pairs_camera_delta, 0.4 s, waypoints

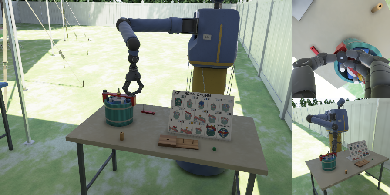R -95 -22 1775, -3 93 38, -88 16 -45, 20, tips 0 -23 158, 15 21 160, -15 18 160. Base. Camera 822, 1 -94 -35

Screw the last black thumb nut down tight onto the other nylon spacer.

position x=+1 y=+1 z=-4 rotation rx=-0.1 ry=+0.1 rz=+0.2 grip=-15 thumb thumb_x=+0 thumb_y=+3 thumb_z=-1 index index_x=+0 index_y=-3 index_z=-1 middle middle_x=+0 middle_y=-2 middle_z=+0 | base forward=+0 left=+0 turn_left=+0.0
